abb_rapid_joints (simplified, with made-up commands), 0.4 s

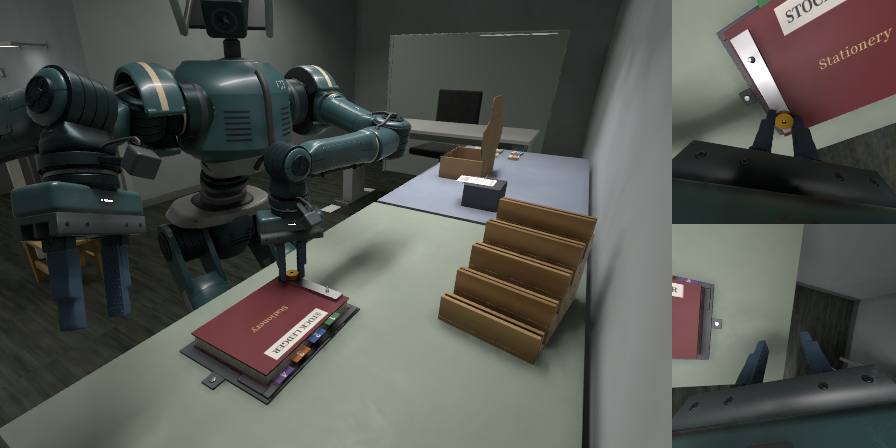R joints 60 79 -47 110 -112 89 -9, 467 -446 184, 40 -20 -90, 51 -77 39, 46. L joints 80 -6 -90 85 -100 90 63, 368 -122 55, 0 0 -100, -46 -89 0, 23. Torso joints 327. Base. Camera 849 -502 410, -64 66 -39, 72 70 1
T_ROB_R: MoveAbsJ [60.4,78.7,-47.5,110.3,-112.2,89.0,-9.2], v10, fine, tool0;
T_ROB_R: g_MoveTo 45.8;
T_ROB_L: MoveAbsJ [79.9,-5.8,-90.3,84.5,-99.9,89.9,63.2], v10, fine, tool0;
T_ROB_L: g_MoveTo 23.3;
Set_torso [326.5];
Set_base [0.0,0.0,0.0];

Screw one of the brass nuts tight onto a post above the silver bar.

T_ROB_L: MoveAbsJ [82.1,-5.9,-92.6,84.6,-97.6,87.7,12.0], v30, fine, tool0;
T_ROB_L: g_MoveTo 20.1;
